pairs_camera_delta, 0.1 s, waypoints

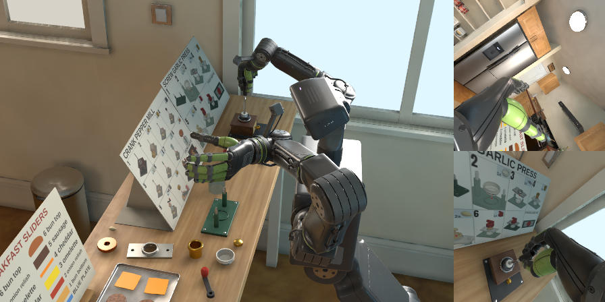R 70 -233 2316, -2 83 56, -45 -51 74, 4, tips 14 35 124, 25 57 126, 6 52 124, -10 43 56, -22 42 51. L -72 -6 1354, -98 -17 -7, 2 -48 88, 96, tips 15 12 123, 21 -106 124, 4 -106 125, -13 -107 122, -28 -104 102. Base. Camera 1291, 1 -83 -56

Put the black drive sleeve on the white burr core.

R: position x=-1 y=+7 z=+4 rotation rx=+0.0 ry=-0.4 rz=+0.7 grip=-4 thumb thumb_x=+4 thumb_y=+10 thumb_z=-3 index index_x=-3 index_y=-10 index_z=-4 middle middle_x=+0 middle_y=-1 middle_z=+0 ring ring_x=+0 ring_y=+0 ring_z=+0 little little_x=+1 little_y=-1 little_z=+1 | L: position x=+0 y=+0 z=+0 | base forward=+0 left=+0 turn_left=+0.0
